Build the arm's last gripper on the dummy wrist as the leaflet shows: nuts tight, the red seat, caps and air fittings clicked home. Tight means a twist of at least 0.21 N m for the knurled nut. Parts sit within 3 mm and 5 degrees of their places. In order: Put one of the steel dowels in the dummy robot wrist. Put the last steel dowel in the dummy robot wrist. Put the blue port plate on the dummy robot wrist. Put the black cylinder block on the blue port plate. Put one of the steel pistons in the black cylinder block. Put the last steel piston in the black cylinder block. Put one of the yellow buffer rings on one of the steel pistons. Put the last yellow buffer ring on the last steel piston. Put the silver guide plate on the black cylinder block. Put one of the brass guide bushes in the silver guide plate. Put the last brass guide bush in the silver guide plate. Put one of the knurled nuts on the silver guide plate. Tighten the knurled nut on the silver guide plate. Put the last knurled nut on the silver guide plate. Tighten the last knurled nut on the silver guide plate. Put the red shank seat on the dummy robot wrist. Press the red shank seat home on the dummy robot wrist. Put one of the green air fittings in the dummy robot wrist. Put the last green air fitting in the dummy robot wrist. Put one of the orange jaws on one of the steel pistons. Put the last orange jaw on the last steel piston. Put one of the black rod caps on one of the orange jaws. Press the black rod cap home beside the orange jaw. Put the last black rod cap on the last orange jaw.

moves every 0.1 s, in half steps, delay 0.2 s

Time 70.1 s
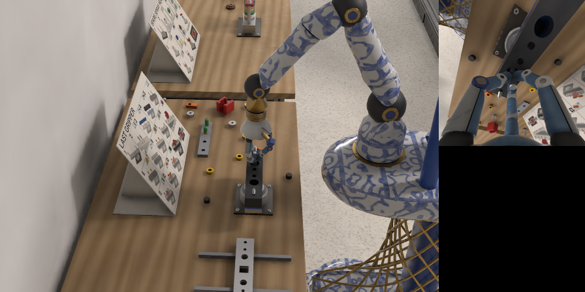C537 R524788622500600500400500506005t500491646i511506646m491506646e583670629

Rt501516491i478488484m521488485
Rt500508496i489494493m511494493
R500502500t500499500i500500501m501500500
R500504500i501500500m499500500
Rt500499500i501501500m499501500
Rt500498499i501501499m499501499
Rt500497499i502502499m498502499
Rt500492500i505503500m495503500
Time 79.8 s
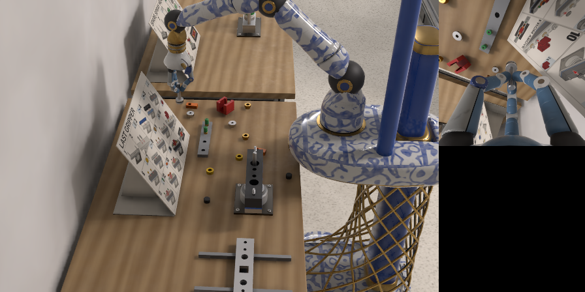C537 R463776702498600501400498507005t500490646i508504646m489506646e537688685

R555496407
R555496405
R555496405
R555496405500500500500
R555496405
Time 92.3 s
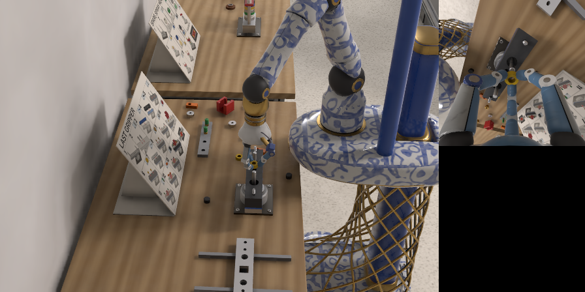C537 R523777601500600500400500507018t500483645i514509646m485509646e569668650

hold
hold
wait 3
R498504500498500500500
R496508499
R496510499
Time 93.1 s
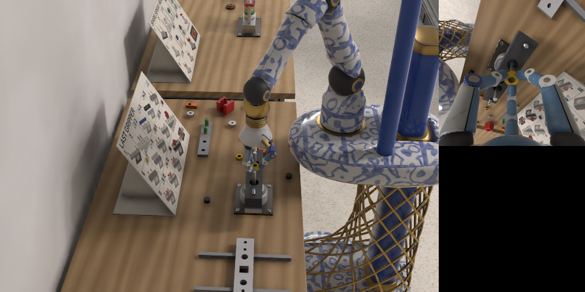C537 R523778600500600500400500507018t500483645i514509646m485509646e569669649

R498510500i479487486
R500510500
R500512500
R500512500
R500510500
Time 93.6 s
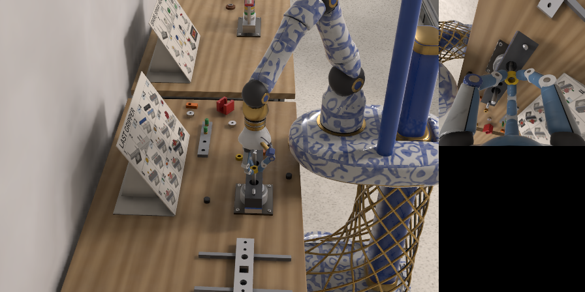C537 R523781600500600499400500507018t500483645i514508646m485509646e567669648

R500510500
R500510500
R500510500
R500510502
R500512502
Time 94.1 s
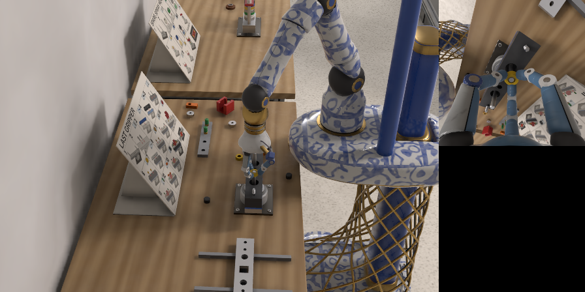C537 R523784600500600499400500507018t500483645i514508646m485509646e566670647

R500512500
R500510500
R500510500
R500510500
R500510500
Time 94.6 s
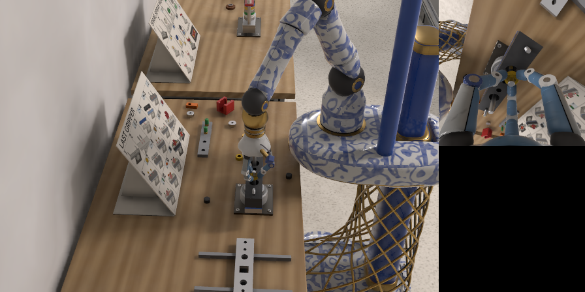C537 R523787600500600499400501507018t500483645i514508646m485509646e564671646

R500510500
R500512500
R500512500
R500510500
hold
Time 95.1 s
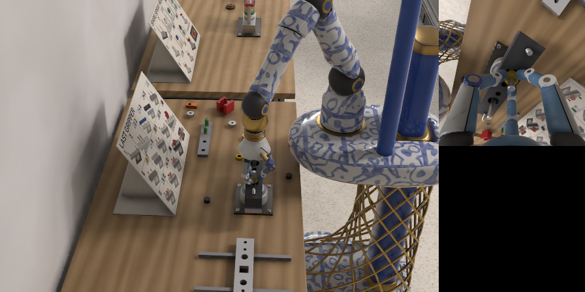C537 R523790600500600499400501507018t500483645i514508646m485509646e563672645

hold
Rt500512494i484491490m516491491
Rt500504498i494497497m506497497
Rt500499500i501500500m499500500
Rt500499500i501501500m499501500
Rt500499500i501501500m499501500
Rt500498500i501501500m498501500
Rt500498500i502501500m498501500
Rt500498500m498501500
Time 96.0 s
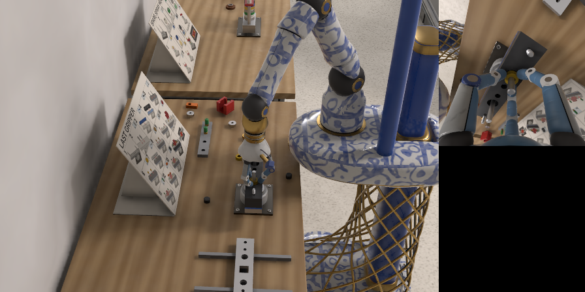C537 R523791600500600499400500507023t500480646i517509646m484510646e562673645

Rt500498500i502501500m498501500
Rm498501500
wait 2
Rm501500500
Rm501500500
hold
R500496502t500496500i504502500m497502500
R500478502t500488501i510506501m492505501
R501456502t500491501m492504501
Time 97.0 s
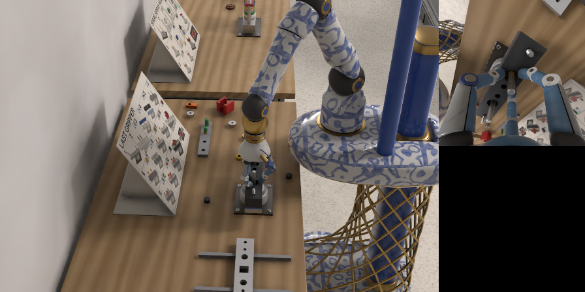C537 R523791600500600499400500507027t500478645i518510646m482511645e562673645

R501434504500498500500i506504501m494503501
R498422514500496500500i502501500
R494434548500492500500m498501500
R487458583500490500500
R486492602502490499500
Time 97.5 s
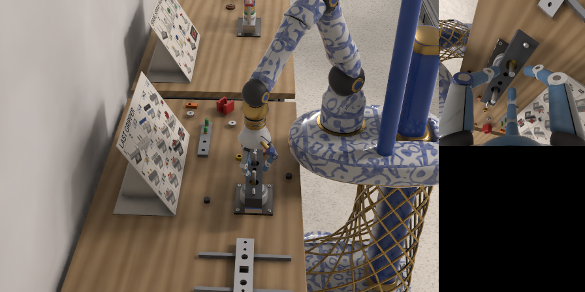C537 R522780600500600499400500506047t500468646i527516647m474515646e569668650

R485520608502490499500
R485536608502490500500
R485540608502490500500
R487542606502490500500
R486542606502490500500
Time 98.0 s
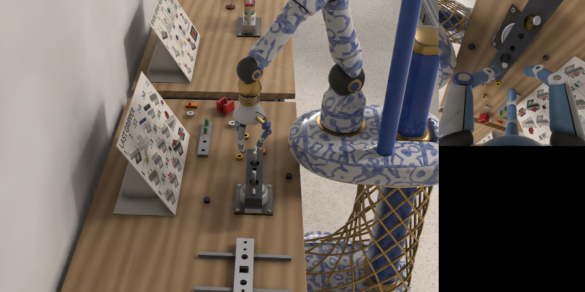C537 R519777627500600499400500496048t500468647i528516646m472516646e575665660

R486546604502490500500
R487552598502490500500
R488564586502490500500
R490574570502490500500
R495578544502492500500
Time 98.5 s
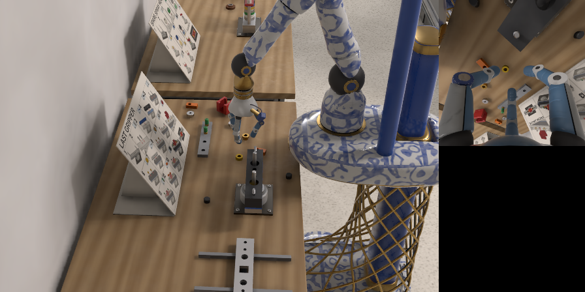C537 R515790654500600499401500486048t500468647i528516646m472516646e569666665

R498572518
R499554504501498502500
R500538498
R500520498
hold
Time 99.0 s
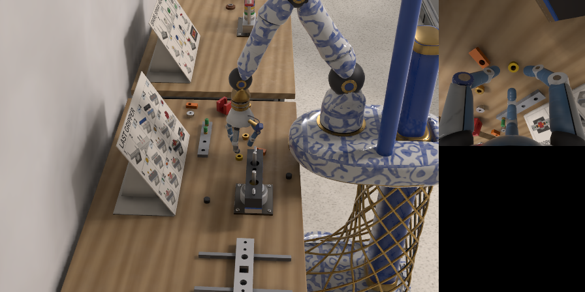C537 R514807665501600499402500481048t500468647i528516646m472516646e553674668

hold
hold
hold
R500512500t500505500i496498500m504498500
R498526500
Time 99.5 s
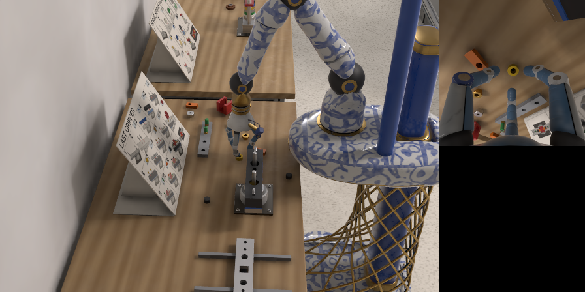C537 R514811664500600500402500480048t500468647i528516646m472516646e551675668

R496532499t500505500i496498500
R496530499502500500500t500505500i496498500m504498500
R500522500t500505500i496498500m504498500
R500514500t500505500i496498500m504498500
R500508500t500505500i496498500m504498500
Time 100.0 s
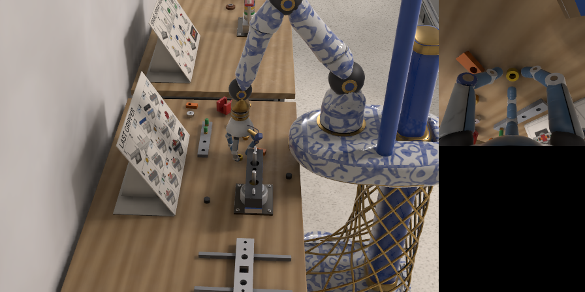C537 R513817664500600500402500480037t500474647i523513646m477514646e545679667

R500502500t500505500i496497500m504498500
Rt500505500i496497500m504498500
Rt500505500i496497500m504497500
Rt500505500i496498500m504497500
Rt500503498i495497498m504497498
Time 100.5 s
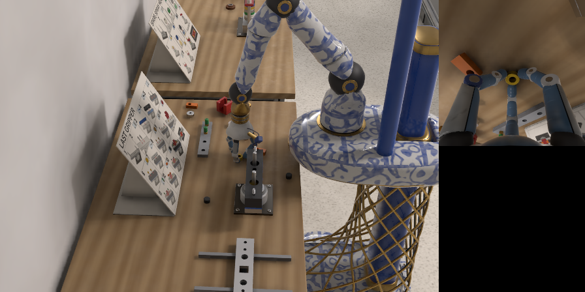C537 R513819664500600500402500480023t500482647i518510647m482511646e543680667

Rt500510495i487492493m512492493
Rt500516491i479488487m520488487
R500496500t500518490i478487485m522488486
R500480500i478488486m521488487
R500458500t500517491
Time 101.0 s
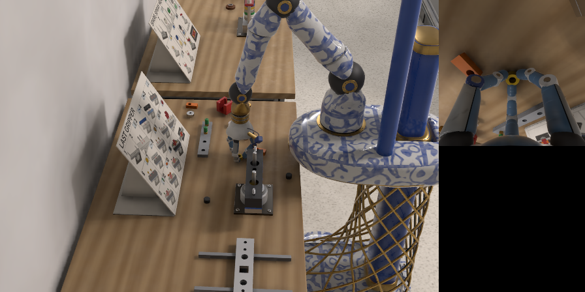C537 R513819664500600500402500480019t500484646i516509646m484509646e543680667

R502436500500502500500
R501420496500504500500
R504408484500508498500
R508402469500512498500
R513410448498514500500
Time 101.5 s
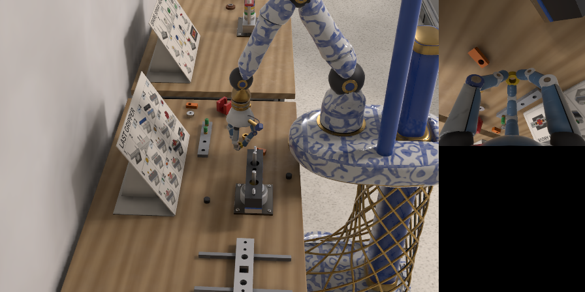C537 R513803664499600500402499482018t500485646i515509646m484509646e555672667

R520422431498514500500
R524438415500514498500
R527452404500514498500
R526462399499514498500
R527468404499514498500
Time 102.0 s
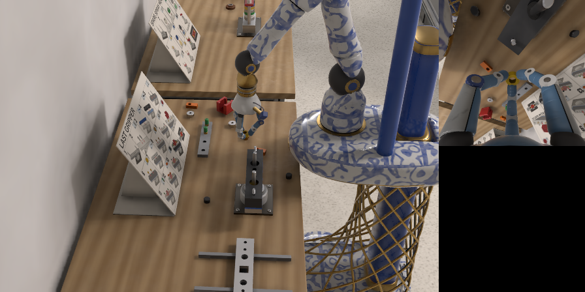C537 R517784649499600501400499494018t500485646i515509646m484509646e575664664

R523478417498512500500
R520486431498510500500
R514500454
R506510475498502500500
R502510490498502500500
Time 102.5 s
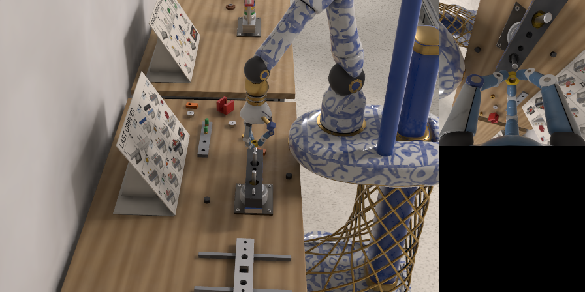C537 R524776626500600501400499505018t500485646i515509646m484509646e579664660

R500504498
hold
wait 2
R500502500
R500506500
R500510500i479487486m521489487
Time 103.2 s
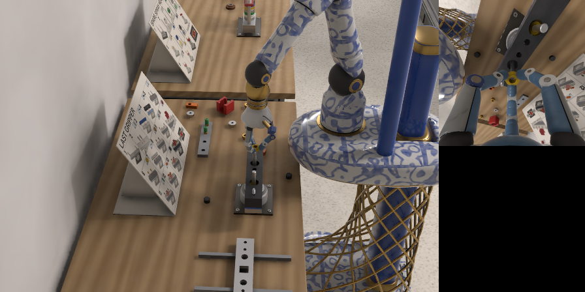C537 R525778623500600500400500507018t500485646i515509646m484509646e577664659

R498512500500500502500
R498512500
R500510500
R500510500
R500510500
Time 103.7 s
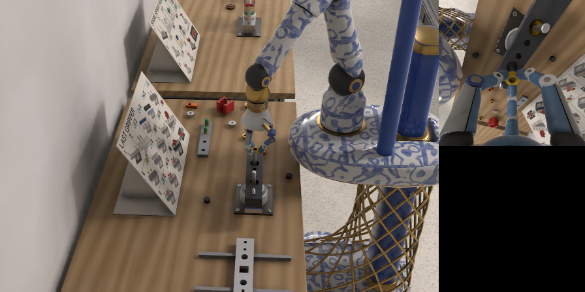C537 R525781623499600500400499507018t500485646i516508646m485510646e576665658

R500510500
R500510500
R500510500
R500512500
R502512500
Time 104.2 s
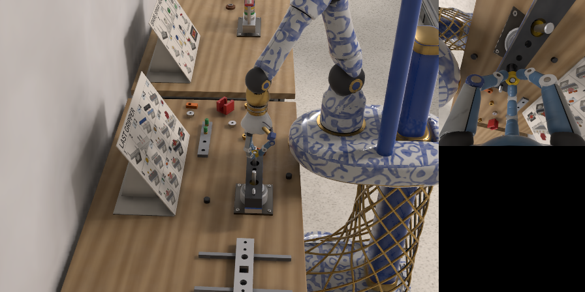C537 R525783623499600500400499507018t500485646i516508646m485510646e574665657

R502510500
R500510500
R498510500
R500510500
R500510500i478488486m520487487
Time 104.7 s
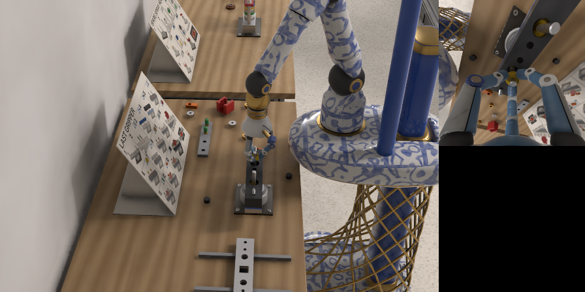C537 R525787623499600500400499507018t500485646i516508646m485510646e572666656

R500510500
R500512500
R500512500
R500510500
R500508502
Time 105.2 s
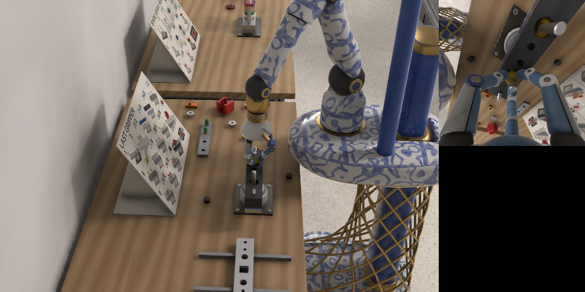C537 R525790622499600500400499507018t500485646i515509646m485509646e570667655

hold
R500500500
hold
hold
hold
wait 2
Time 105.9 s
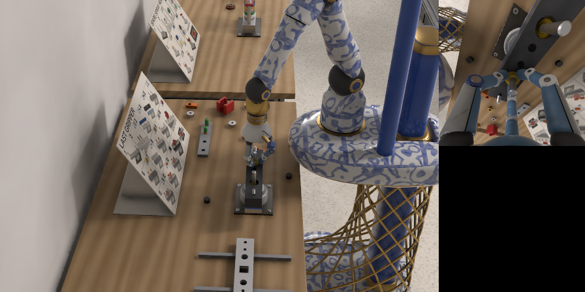C537 R525791622499600500400499507018t500485646i515509646m484509646e569667655

Rt500513493i483490489m517491490
R500500502t500505498i493496497m507496497
Rt500499500i501500500m499500500
Rt500499500i501501500m499500500
Rt500498500i501501500m499500500
Rt500498500i501501500m499501500
Rt500496500i503502500m497502500
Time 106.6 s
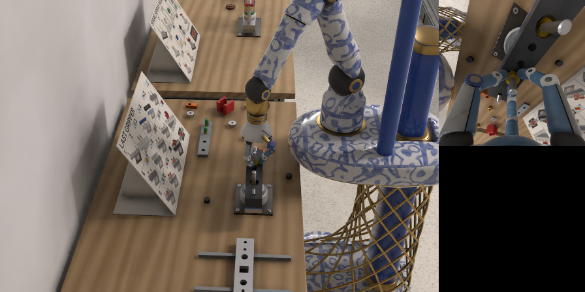C537 R524791623499600500400499507022t500483646i517510646m483510646e569667655

Rt500496500
Rt500496500
Rm499500500
hold
hold
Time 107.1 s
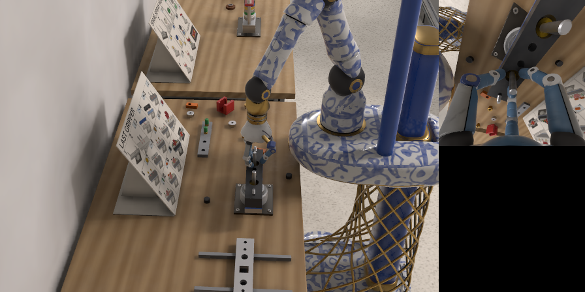C537 R525791623499600500400499507029t500479646i520511646m480512646e569667655

R500498500
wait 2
R500500500
Rt500499500
R500498500t500496500i503501500m497501500
R500482500t500491500i508504500m492504500
R500462500t500486500i512507500m488507500
R502440499t500484500i515509500m485509500
R500426492t500483500i516509500m484509500
R494432466t500484500i515509500m485509500
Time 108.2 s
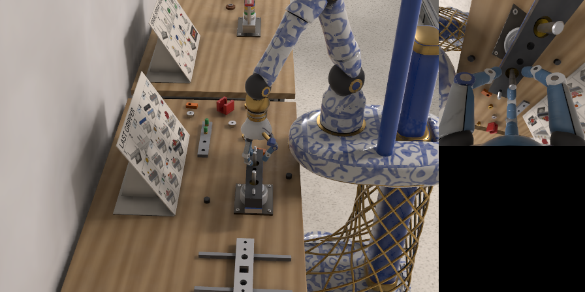C537 R524787623499600500400499507046t500469646i527515646m473515646e572666656

R488448433500500498500i510506500
R484480409
R484510401
R485530397
R482536399
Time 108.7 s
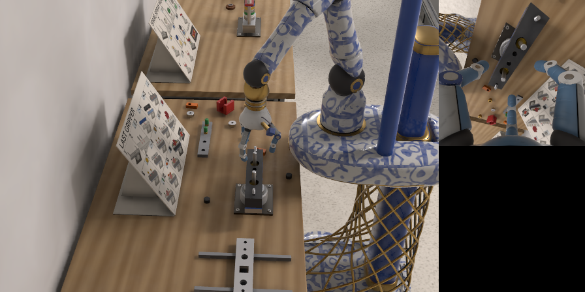C537 R523773610499600500400499507088t500448646i545526647m455526646e575665655

R482540399
R482540399
R484540399
R484540401
R482540400
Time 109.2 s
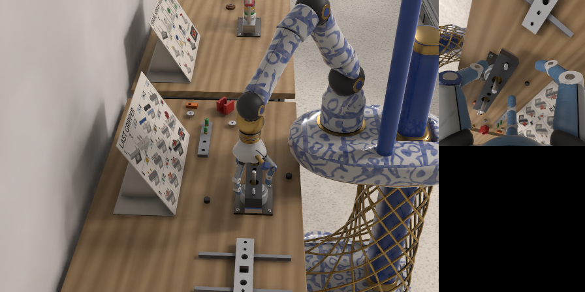C537 R519781586500600501400500507090t500447646i546526646m454527646e560676638

R482540399
R484540399
R484540401
R483542405
R484546409
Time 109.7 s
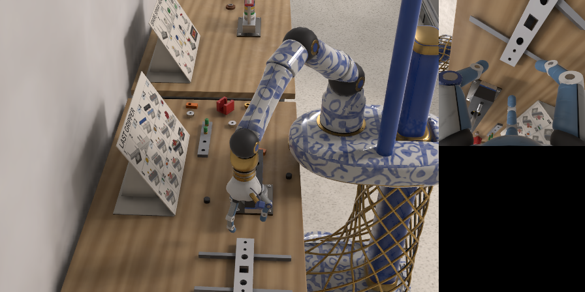C537 R514792557500600501400500507090t500447646i546526646m454527646e552694619

R488546427
R491546446
R495542470498500500500
R497534489
R499520498498500501500
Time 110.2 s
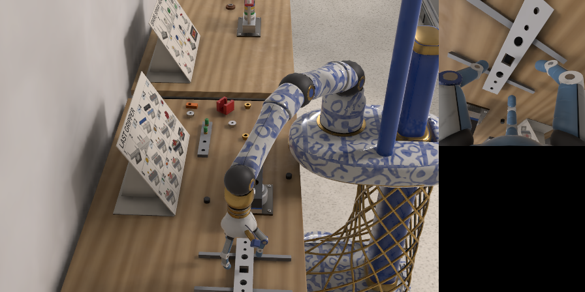C537 R510803536500600501400500507090t500447646i546526646m454527646e549720604

hold
hold
hold
hold
R503508503t500502500i498499500m502499500
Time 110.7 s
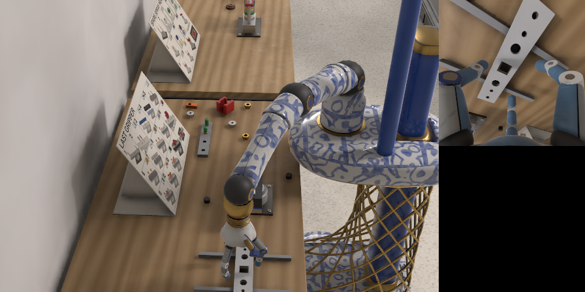C537 R510808534500600500400500507090t500447646i546526646m454527646e549724603

R505516503t500507500i492495500m508495500
R506524501t500502500i498499500m502499500
R504528501t500506500i493496499m507496499
R504526501t500498500i502501500m498501500
R502522500
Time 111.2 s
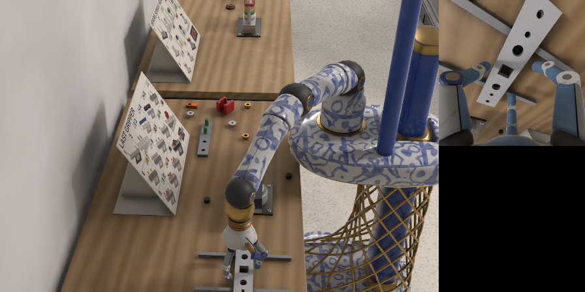C537 R511812535500600500400500507080t500451646i541524647m458524646e549724602

R500514500
R500508500
hold
hold
hold
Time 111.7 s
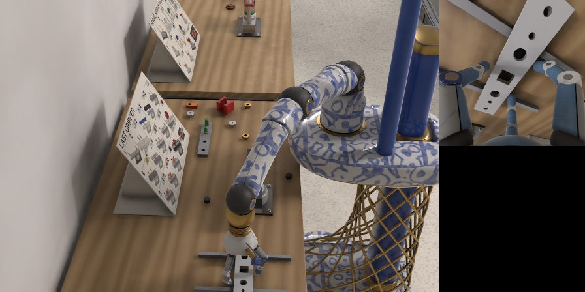C537 R511817535500600500400500507083t500450646i543525647m457525646e549726602

Rt500506500i495497500m505497500
Rt500511500i490494500m510494500
Rt500512500i490494500m510494500
Rt500511500i490494500m510494500
Rt500503500i496497499m504497499
Rt500512497i487491496m513491496
Rt500521494i478485491m522485491
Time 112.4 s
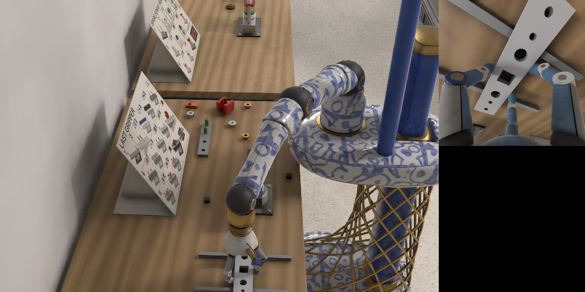C537 R511817535500600500400500507065t500458647i534520647m466521647e549726602

Rt500523493i478485491m522484491
Rt500528491i481483491m519482491
Rt500529491i488483494m512482494
Rt500527492i491482494m509482494
Ri492481494m509481494
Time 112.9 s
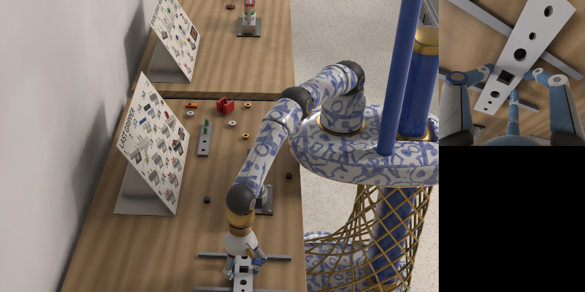C537 R511817535500600500400500507049t500459647i521518644m479519644e549726602

hold
R500488500i493480494m508480494
R500468500
R500444502i494480494m506480494
R501422502
R501404504i495480494m504480494
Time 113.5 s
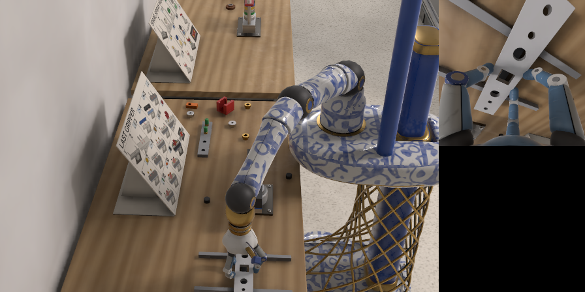C537 R511814534500600500400500507049t500458647i521517644m479517644e549725602

R501394511
R499396529t500529491i497480495m503480495
R499404553
R499424578
R500448597
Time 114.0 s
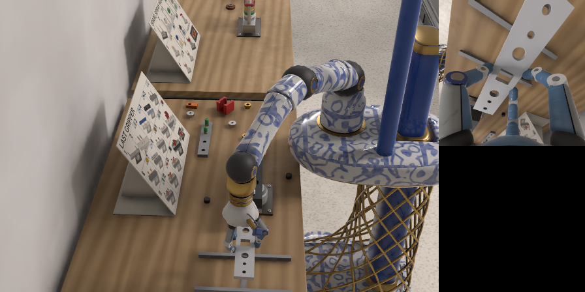C537 R511792536500600499400500507049t500457647i522516644m478516644e551710607

R500468607
R500482614
R500490615
R500494615
R500494614
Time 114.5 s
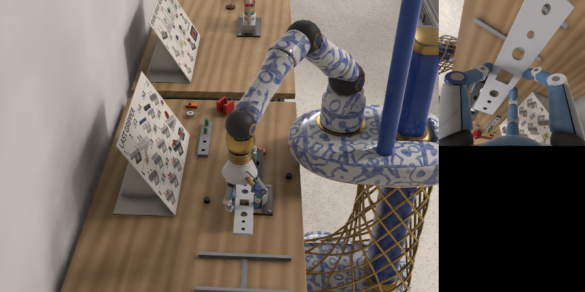C537 R511777562499600499400499507049t500456647i522516644m478516644e555686626

R500494614i498481495m502480495
R500496614
R499496611
R499498601
R499502584
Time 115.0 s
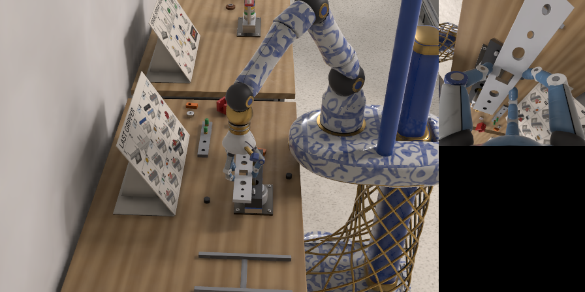C537 R511776592499600499400499507049t500456647i522515644m478516644e561673644

R501508562
R499514537
R500514516
hold
hold
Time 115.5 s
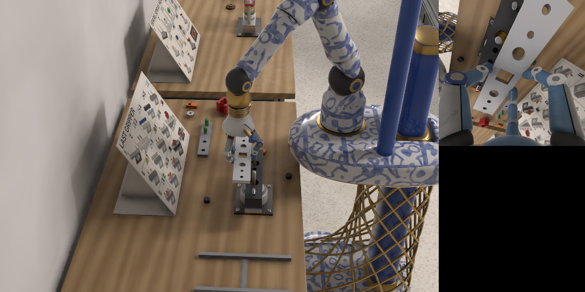C537 R511778612500600499400500507049t500456647i522515644m478516644e565669652

hold
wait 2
R502498500
R506498500
R511498499500500498500
R513498499
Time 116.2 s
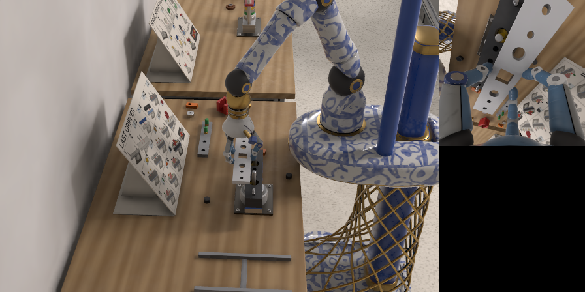C537 R511779612500600500400500507049t500456647i522515644m478516644e565669652

R513500499
R513498499
R511498499
R511498499500500498500
R511498499
